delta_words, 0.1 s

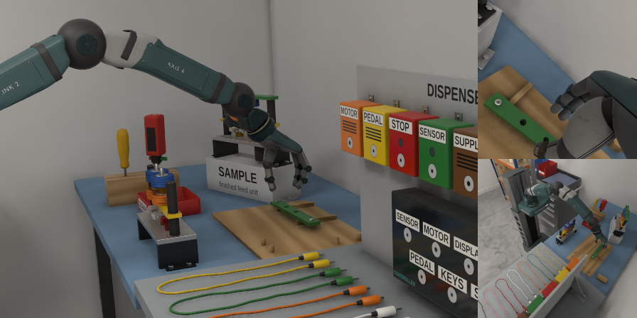R 80 410 1692, -2 100 4, 93 1 37, 44, tips 15 17 125, 21 77 126, 4 76 126. Base. Camera 1320, -1 20 98, 100 6 0

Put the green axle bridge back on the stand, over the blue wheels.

R right 11 down 19 away 7 tipright 1t500500500i500500500m500500500 B500500500
